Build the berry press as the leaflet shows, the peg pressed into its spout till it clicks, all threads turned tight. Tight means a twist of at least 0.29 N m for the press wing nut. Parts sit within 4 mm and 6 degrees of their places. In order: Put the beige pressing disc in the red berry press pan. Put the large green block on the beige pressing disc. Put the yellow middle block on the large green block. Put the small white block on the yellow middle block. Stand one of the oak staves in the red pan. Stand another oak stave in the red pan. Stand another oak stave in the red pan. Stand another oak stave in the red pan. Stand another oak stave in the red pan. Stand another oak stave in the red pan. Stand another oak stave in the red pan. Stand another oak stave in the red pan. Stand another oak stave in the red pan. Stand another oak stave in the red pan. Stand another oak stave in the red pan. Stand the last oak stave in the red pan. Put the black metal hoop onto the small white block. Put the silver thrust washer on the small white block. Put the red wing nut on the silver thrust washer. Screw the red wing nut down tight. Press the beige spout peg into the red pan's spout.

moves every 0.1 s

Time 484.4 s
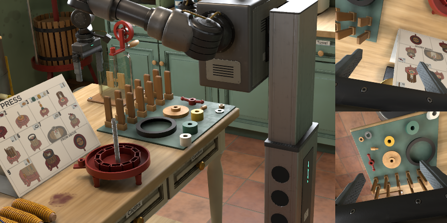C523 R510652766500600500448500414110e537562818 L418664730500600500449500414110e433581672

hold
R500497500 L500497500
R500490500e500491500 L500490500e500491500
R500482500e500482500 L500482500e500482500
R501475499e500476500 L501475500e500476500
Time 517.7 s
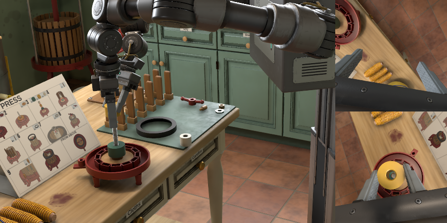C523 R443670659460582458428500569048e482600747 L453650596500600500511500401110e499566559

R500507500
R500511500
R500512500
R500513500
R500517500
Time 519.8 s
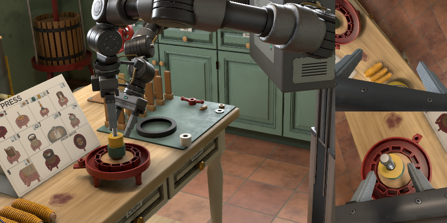C523 R448692664461582458428500569064e486615750 L452650596500600500511500401110e499566559

R532500530
R537510534
R539515535
R539515535e524508535
R539515534
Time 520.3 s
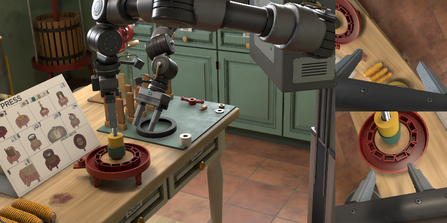C523 R468697680461582459428500569064e496618768 L453650596500600500511500401110e499566559

R540516534
R540516535
R540516536
R540515535
R539515534
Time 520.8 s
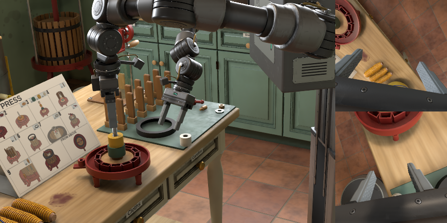C523 R489705697461582459428500569064e516623786 L453650596500600500511500401110e499566559

R536517532
R531519528
R522519519
R511518510
R503512503
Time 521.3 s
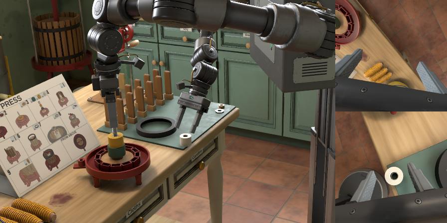C523 R501714706461582458427500569064e532626794 L453650596500600500512500401110e499566559

hold
R500500500
hold
hold
R501510500e497505496
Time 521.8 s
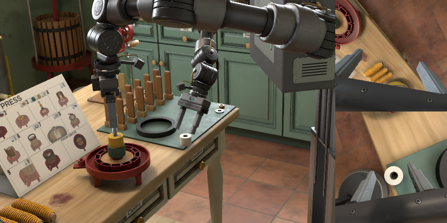C523 R501714706461582458428500569064e532627794 L453650596500600500511500401110e499566559

R500519501e497510494
R500522501e498512494
R500518500500500500460e500511495
R500511500500500501460e499507496
R500505500500500501460e499503498
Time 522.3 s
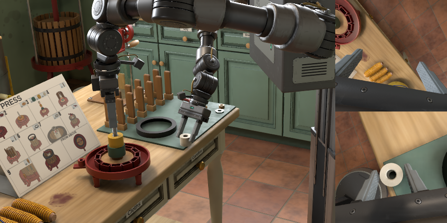C523 R501723707460582458427500569045e531632792 L453650596500600500511500401110e499566559

R500501500500500500460e500501499
R501501500500500500490
R501501500500500500490
R501501500500500500490
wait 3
R500490500
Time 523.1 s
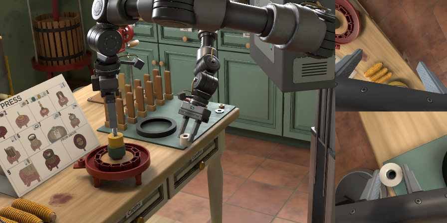C523 R501723707460582458428500569041e531632792 L453650596500600500511500401110e499566559

R500477499
R495462495
R490454491
R481453482
R472458474e462479483
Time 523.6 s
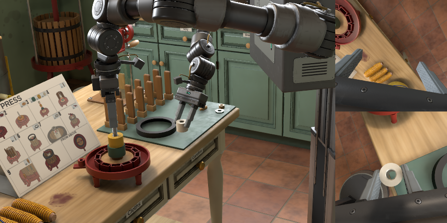C523 R497705703460581458428500569041e528623794 L453650596500600500512500401110e499566559

R465465468
R461469465
R461471464
R461471464
R462471465
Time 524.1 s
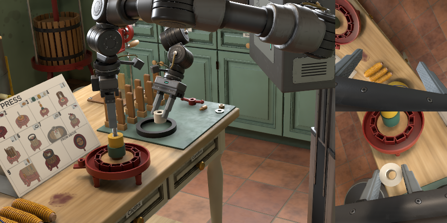C523 R477689687460582458427500569041e504613778 L452650596500600500511500401110e499566559

R462471465e464471460
R462471465e469471461
R462471465
R462471465
R463472466
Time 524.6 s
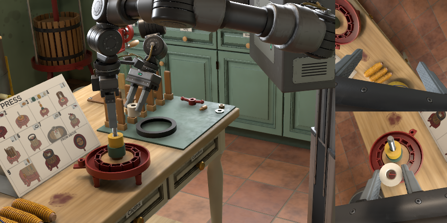C523 R457675670460582458427500569041e488600760 L452650596500600500512500401110e499566559

R466475468
R471482472500500500500
R480495482
R488505490
R495507497
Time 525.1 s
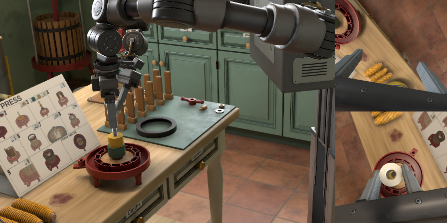C523 R444669659461582459427500569041e482597747 L452650596500600500511500401110e499566559

hold
hold
R501500500
R501500499
hold
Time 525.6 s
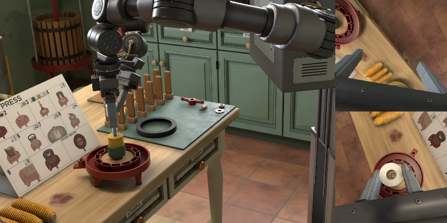C523 R443669659461582458427500569041e482597747 L453650596500600500511500401110e499566559

R500501500
R500505501
R500509501501500501500
R500511500
R500512499
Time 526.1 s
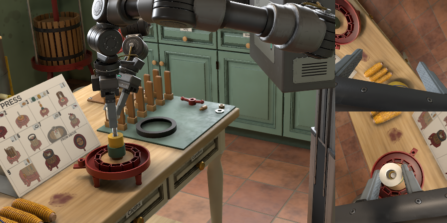C523 R443673659460582459427499569041e482599747 L453650596500600500511500401110e499566559

R500517500
R501521501
R501526501
R500529500e501517498
R500523500
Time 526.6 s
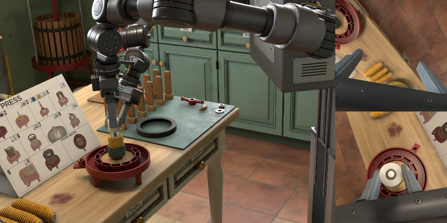C523 R443684659460582459427499569041e482607746 L453650596500600500511500401110e499566559

R500515500500500500515
hold
hold
hold
hold
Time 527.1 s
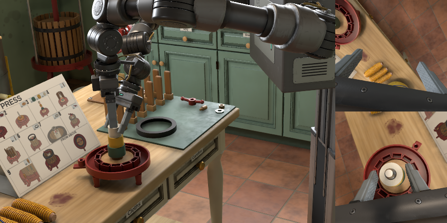C523 R443688659460582459427499569056e483609746 L453650596500600500511500401110e499566559

hold
hold
hold
R502489501
R503478502
R503462504
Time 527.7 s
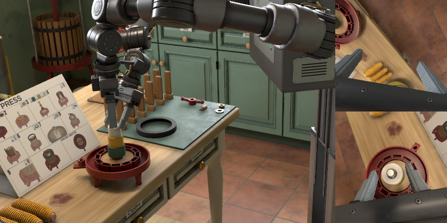C523 R444682660460582459427499569056e483607746 L452650596500600500511500401110e499566559

R505454507
R505449514
R504451521500501499478
R500465526502506498500e508469517
R498480529504511496500
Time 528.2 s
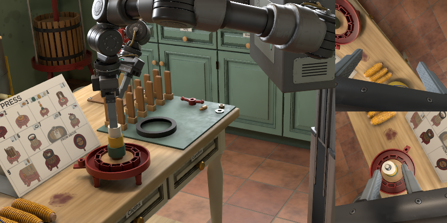C523 R446661669459583462431499572034e485591754 L453650596500600500512500401110e499567559

R497492530505515495500
R496498531505517494500
R496505533505518493500
R496510536505518493500
R495513539504518493500
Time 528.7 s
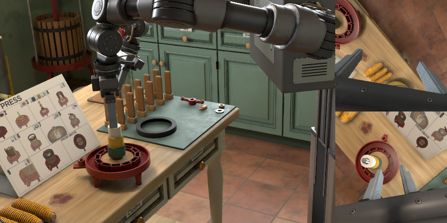C523 R445662686461590481456500590034e487586756 L453650596500600500511500401110e499567559

R495514540504518493500
R495515540504518493500
R496515540503518492500e504500508
R496516539502518492500
R496515539502518492500
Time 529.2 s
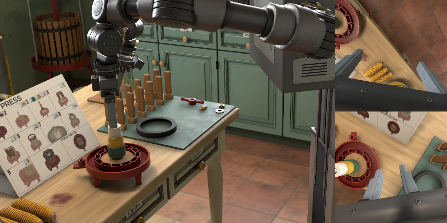C523 R443670706470595496486500599034e489587761 L453650596500600500511500401110e499566559

R496516540502518492500
R496515539501518492500
R496515539500519492500
R496514538500518492500
R496514538499518492500
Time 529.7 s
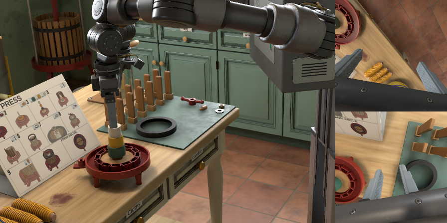C523 R442677726484599503518500598034e492591766 L453650596500600500511500401110e499566559

R497515538499518493500e504502507
R497515537498518493500e503498504
R496515537498518493500
R496517534497517493500
R497518529498515494500
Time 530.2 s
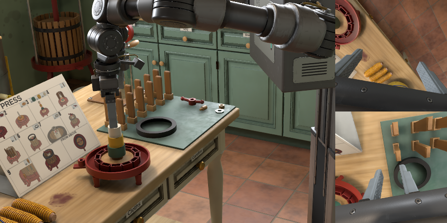C523 R441685744497600501547500588034e494593768 L453650596500600500511500401110e499566559

R498519520499510496500
R499517511499505498500
R500511504
hold
hold
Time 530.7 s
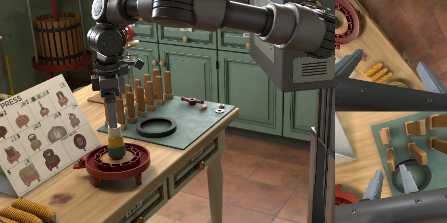C523 R441691748500600500553500585034e493598768 L452650596500600500511500401110e499566559

hold
R499509500
R499519500
R500523500
R499519500501500501466
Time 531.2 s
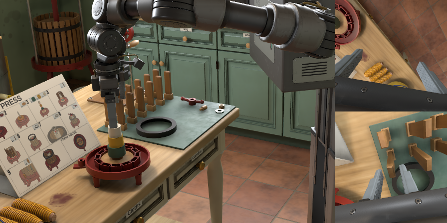C523 R441698749500600500553500585034e492601766 L452650596500600500511500401110e499566559

R500512500
hold
R501501500
hold
hold
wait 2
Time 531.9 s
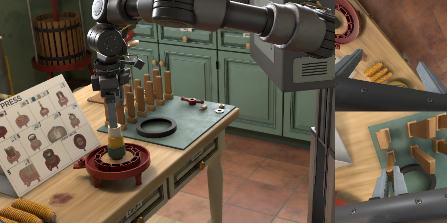C523 R441700748499600501553500585011e492603766 L453650596500600500511500401110e499566559

R500489500
R501477499
R501465491500498500500
R502460481500497500500
R503462465500495500500e494472490
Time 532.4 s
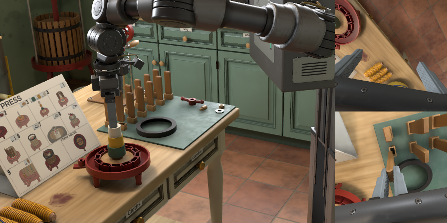C523 R441688745499600501551500586011e493596767 L453650596500600500511500401110e499566559

R504468453500493499500e489472479
R505472446500491499500e487473473
R505472446500491499500e488473471
R505472446500492500500e489476470
R505472447500492500500e490474466
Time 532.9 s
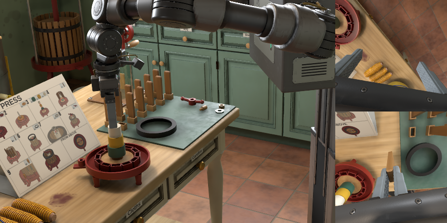C523 R442673720499600501539499592011e487583755 L452650596500600500512500401110e499566559

R505472446499492500500e491474463
R505472446500492499500e492476460
R506473446500491499500e494478460
R505473446500491500500e497475457
R505472446500492500500e499476456
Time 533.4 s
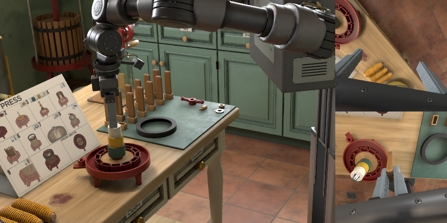C523 R443659692500600501525500597011e482570735 L452650596500600500512500401110e499566559

R505472447500492500500e500480455
R505472446499492500500e502483454
R505473447500492500500e505484453
R505472446500491500500e510479449
R505474447500491500500e513480448
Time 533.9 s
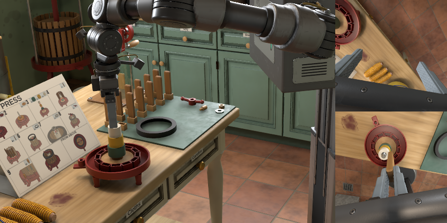C523 R444645665500600501510499599011e483560711 L452650596500600500511500401110e499566559

R505483449500491500500e513489449
R504496454500492500500
R502515466499494500500
R501532479
R500536491
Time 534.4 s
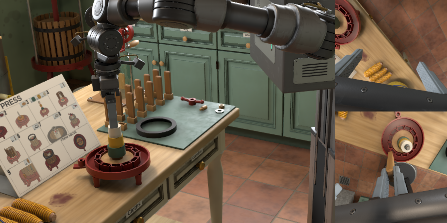C523 R445647644500600501499499600011e485562691 L453650595500600500512500401110e499566559

R500527497
R501514500
hold
R501500500
hold
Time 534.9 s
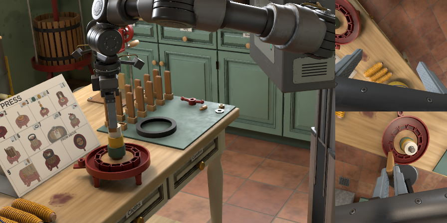C523 R445654644500600500499500600011e483567690 L453650596500600500511500401110e499566559

hold
hold
hold
R500499500
R500499500
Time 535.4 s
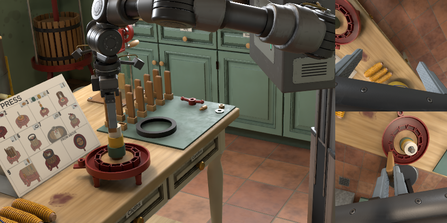C523 R445654644500600500499500600011e483567690 L452650596500600500511500401110e499566559

hold
hold
R500509501
R500519501
R500532501500500501500
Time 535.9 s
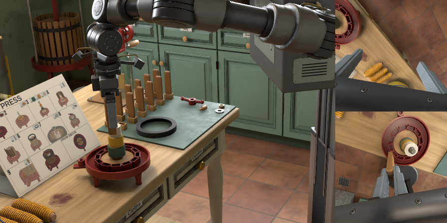C523 R445658644500600500499500600011e483569690 L453650596500600500511500401110e499566559

R499540500
R500545500
R500543500
R500535500
R500526500
